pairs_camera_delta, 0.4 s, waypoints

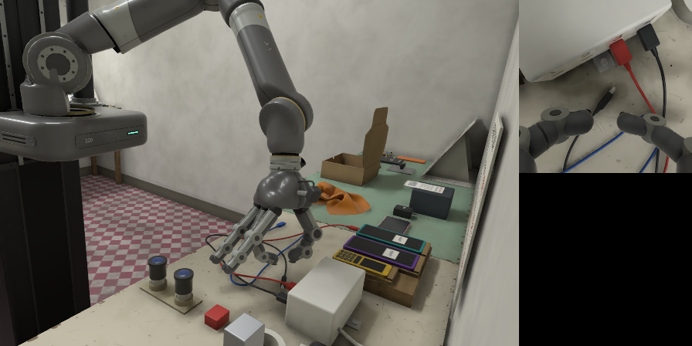R 46 171 662, -2 100 1, -90 -1 -44, 23, tips 0 -25 158, 30 123 158, 0 22 160, -30 125 157. Camera 1146, 7 -96 -28

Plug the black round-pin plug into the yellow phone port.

position x=+1 y=+39 z=+2 rotation rx=+0.2 ry=+0.9 rz=+0.1 grip=+1 thumb thumb_x=+0 thumb_y=+0 thumb_z=+0 index index_x=+0 index_y=+2 index_z=-2 middle middle_x=+0 middle_y=+0 middle_z=+0 ring ring_x=+0 ring_y=+0 ring_z=+0
